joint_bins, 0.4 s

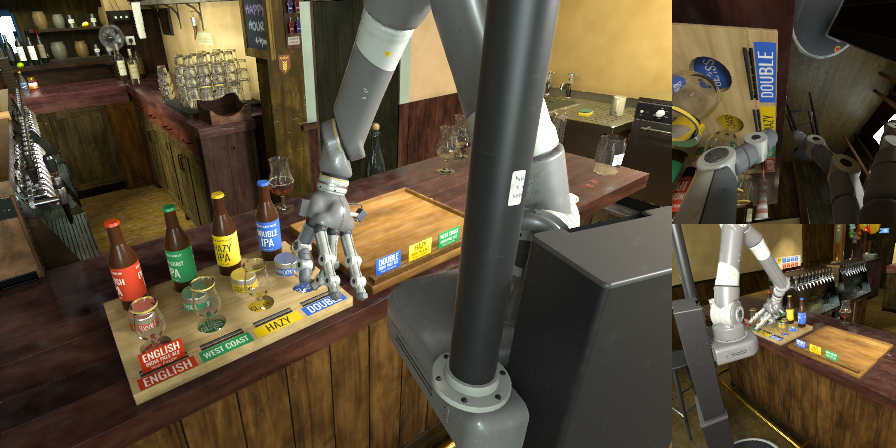R joints -46 16 -24 132 29 55 137, 350 251 126, -22 35 -91, -95 -30 12, 16, tips 0 -21 176, 30 125 157, 0 19 178, -30 125 157. Torso joints 986. Base. Camera -376 403 622, 85 -25 -46, -29 -95 -4

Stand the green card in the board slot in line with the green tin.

164 133 112 124 109 146 85 27 128 128 128 128 128 128 128 128 128 128 128 128 128 128 128 128
